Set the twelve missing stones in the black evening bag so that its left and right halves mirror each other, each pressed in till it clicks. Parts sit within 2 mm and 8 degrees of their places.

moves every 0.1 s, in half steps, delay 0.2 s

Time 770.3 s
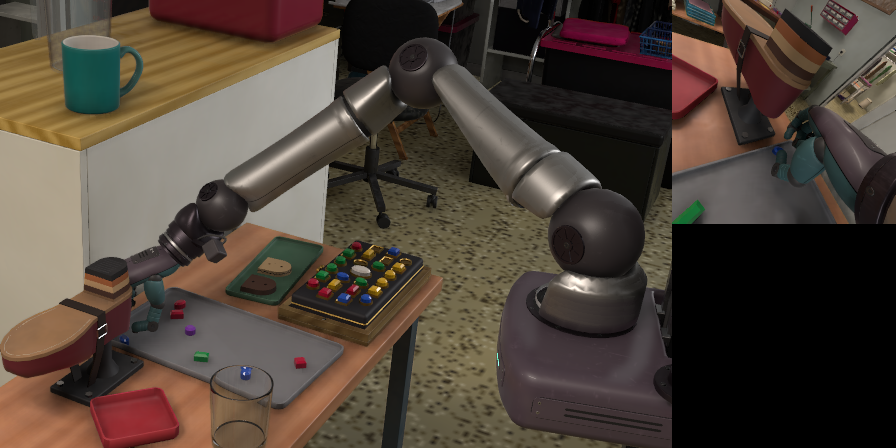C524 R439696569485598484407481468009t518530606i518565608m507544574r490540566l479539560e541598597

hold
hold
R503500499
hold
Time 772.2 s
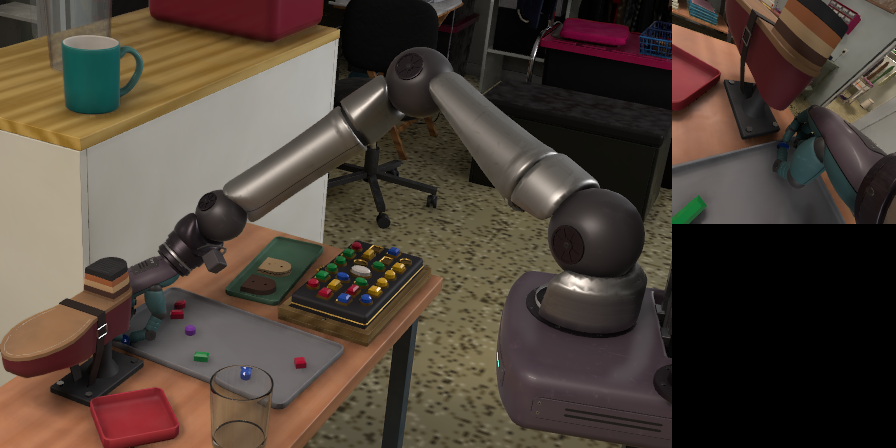C524 R440699569486598483408481467002t519534606i518558607m507544571r490540563l479539557e541601598

R509482504500510500500m500500497r500500497l500500498
R524468515501524498500
R547458529501542498500t499504498i501495498m500500497r499501497l500501498
R567456542501556498500t499502499i501497499
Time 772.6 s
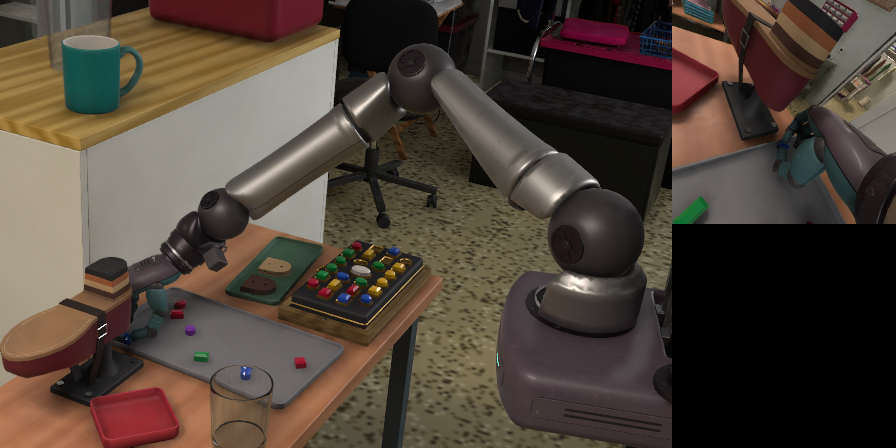C524 R440698570485598484406481471002t519533607i518558608m507544567r491540559l479540554e541599598

R581462550501564498500i501496498m500501499r499502499
R584470553501568498500t500503498
R586478554502568496500t500504498i501495497e548442494
R586482554500568496500t500505497m500500499r500501499l500501499e541450489
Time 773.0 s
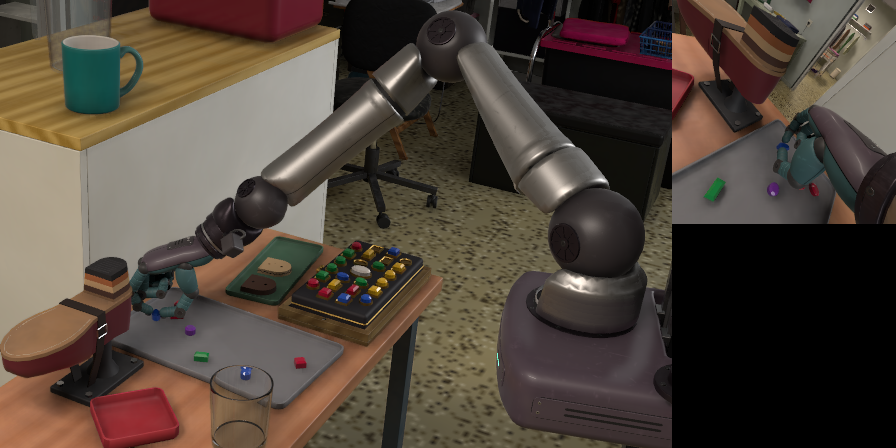C524 R452691577482598490402482503002t518533607i519557608m507544565r490542557l479541552e550587598

R587484555500568496500i501494497e536454487
R587484555499568497500t500506497m500500498e529456482
R586486554499568497500i501493496e522458479
R584486553499568497500e516464478
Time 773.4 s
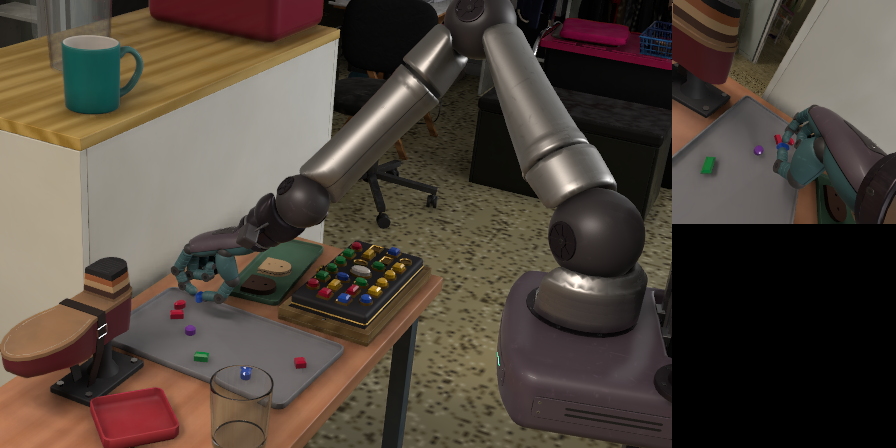C524 R467688588481598497411484543003t518533607i519557608m507545564r490543557l478542551e559578597

R583488555499568497500
R585490556499568497500
R585490556499568497500
R585492556499568497500
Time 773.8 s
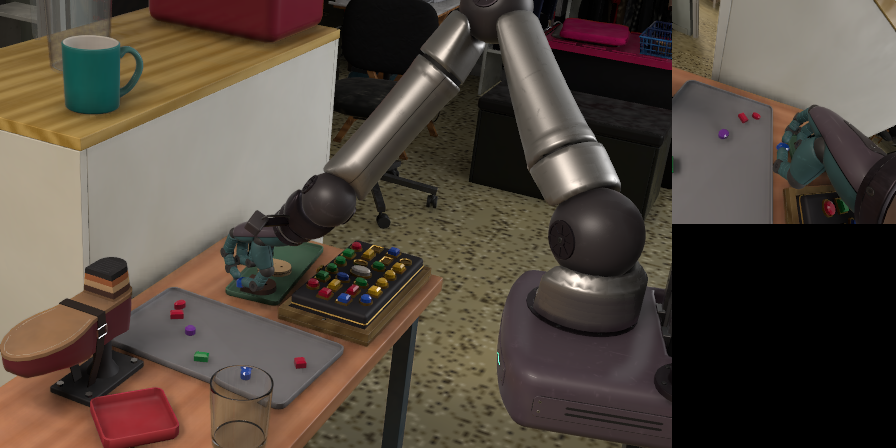C524 R481685598482598504436485576003t518533607i519557608m507545563r490543557l478542551e563571594

R583492555499568497500e511486489
R583492555499568497500e512492497
R582492557498568499500
R582492557498568499500
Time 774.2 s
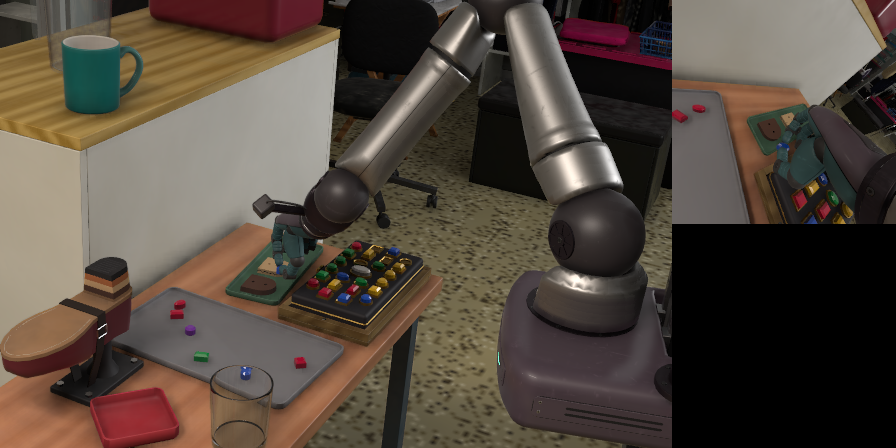C524 R497684608486599510473487595003t518533607i519557608m507545563r490543557l478542551e565567591

R582494557498568499500
R582494557496568498500
R582494557497568501500
R579496554497562501500
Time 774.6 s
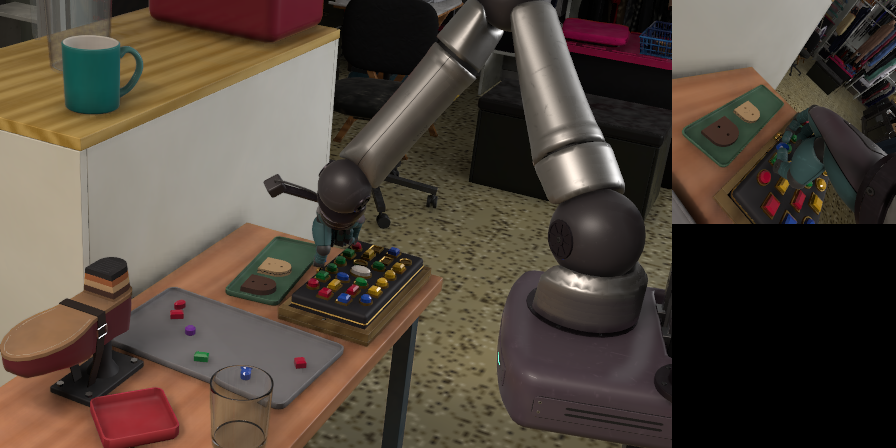C524 R512683618491599513514488598003t518533607i519557608m507545563r490543557l478542551e568566591

R571496548498554499500t499504498i500495497r500500499e522506516
R553504534498538499500t499502498i500497498m500500501r500500501
R531514520m500500502l501499501
R513520506m500500503r500499502l501499502
